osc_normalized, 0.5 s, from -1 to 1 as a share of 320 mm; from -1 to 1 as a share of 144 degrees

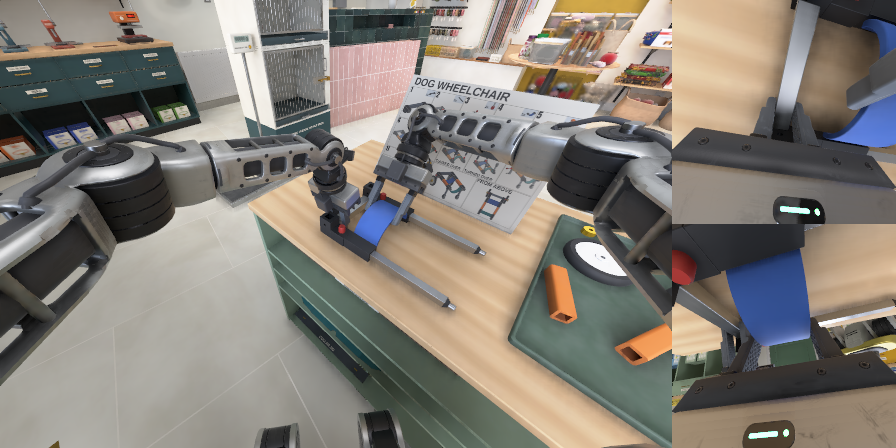R 510 -166 62, -39 45 -81, -76 -65 0, 64. L 554 -75 18, 17 -19 -97, -75 -66 0, 23. Base. Head -7 43. Camera 122 -10 409, 72 -9 -69, -12 -99 0

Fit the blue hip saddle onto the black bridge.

[0.001, 0.000, 0.000, -0.003, 0.000, 0.001, -0.36, 0.000, 0.000, 0.000, 0.000, 0.000, 0.000, 1.00, 0.000, 0.000, 0.000, 0.000, 0.000]
